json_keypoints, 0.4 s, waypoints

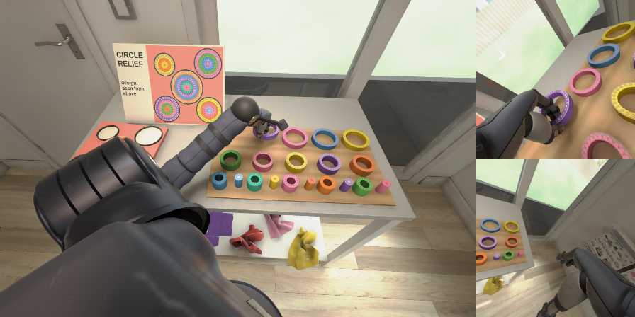R 499 -101 348, 0 0 -100, 100 0 0, 96, tips 15 -12 123, 21 106 124, 4 106 125, -13 107 122, -28 104 102. L 513 404 71, 7 3 -100, -93 -37 -7, 7, tips 15 -36 124, 23 -58 125, 7 -58 125, -9 -41 58, -21 -41 52. Base. Head 49 52. Camera 100 57 610, 40 47 -79, 75 -66 0
{"right": {"points": [498.6, -100.7, 467.9, 440.6, -100.7, 347.9, 556.6, -100.7, 347.9], "thumb": [15.0, -11.9, 123.1], "index": [21.1, 105.6, 124.2], "middle": [4.0, 106.2, 125.3], "ring": [-12.5, 106.7, 121.6], "little": [-28.2, 104.3, 102.2]}, "left": {"points": [505.3, 400.2, 191.1, 500.8, 398.6, 70.5, 525.8, 408.7, 72.4], "thumb": [15.3, -36.0, 124.1], "index": [23.2, -57.9, 125.4], "middle": [6.6, -58.1, 125.1], "ring": [-9.4, -41.0, 57.7], "little": [-21.4, -40.9, 52.1]}, "base": [0.0, 0.0, 0.000], "head": [0.856, 0.906]}

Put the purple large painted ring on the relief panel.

{"right": {"points": [498.6, -100.6, 467.9, 440.6, -100.6, 347.9, 556.6, -100.6, 347.9]}, "left": {"points": [492.8, 414.4, 190.6, 491.4, 414.0, 70.2, 509.6, 422.2, 71.6], "thumb": [17.3, -52.3, 118.1], "index": [22.0, -50.5, 122.8], "middle": [5.8, -50.4, 121.7], "ring": [-10.1, -43.7, 55.3], "little": [-21.4, -41.9, 51.2]}}
